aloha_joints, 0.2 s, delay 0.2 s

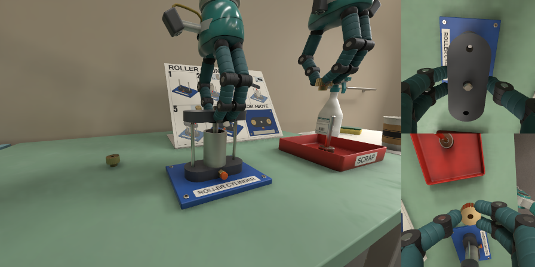R joints 113 74 -64 100 105 -103 -139, 496 -227 185, 1 1 -100, -97 -25 -1, 15, tips 0 -16 145, 12 16 146, -12 16 146. L joints 137 41 -95 97 -64 77 104, 443 -18 123, -1 1 -100, 91 41 0, 40, tips 0 28 145, 12 -29 146, -12 -29 147. Torso joints 409. Base. Head 1 13. Camera 193 2 140, 97 2 -22, 2 -100 0
[2.397, 0.711, -1.658, 1.702, -1.111, 1.343, 1.816, 0.32, 0.000, 0.028, 0.145, 0.012, -0.029, 0.146, -0.012, -0.029, 0.147, 1.981, 1.284, -1.122, 1.751, 1.841, -1.791, -2.428, 0.12, 0.000, -0.016, 0.145, 0.012, 0.016, 0.146, -0.012, 0.016, 0.146, 0.409, 0.000, 0.000, 0.000, 0.024, 0.223]

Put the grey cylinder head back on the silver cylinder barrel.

[2.374, 0.703, -1.673, 1.717, -1.138, 1.314, 1.831, 0.20, 0.000, 0.007, 0.137, 0.012, -0.011, 0.141, -0.012, -0.011, 0.142, 1.981, 1.285, -1.122, 1.752, 1.841, -1.791, -2.428, 0.00, 0.000, 0.002, 0.137, 0.012, 0.001, 0.140, -0.012, 0.002, 0.140, 0.409, 0.000, 0.000, 0.000, 0.024, 0.223]
